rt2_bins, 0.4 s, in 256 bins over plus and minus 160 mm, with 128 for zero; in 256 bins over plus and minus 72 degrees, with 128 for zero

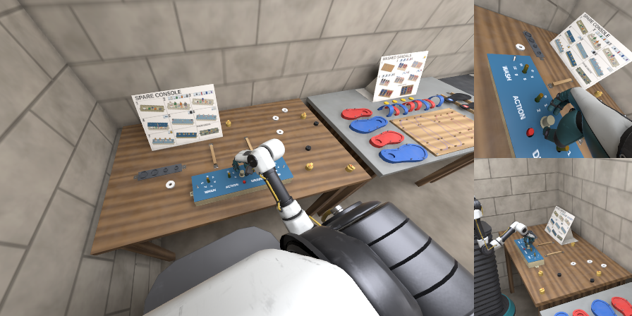R 411 -225 89, -4 6 -100, 90 44 -1, 31, tips 15 24 124, 24 70 126, 6 70 125, -10 41 63, -22 40 57. Base. Head -25 52. Camera 60 -36 704, 55 -26 -79, -42 -91 0

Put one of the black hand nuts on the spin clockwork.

0 140 90 162 127 127 123 153 128 128 128 128 128 128 128 128 128 128 128 129 128 128 129 128 128 128 128 128
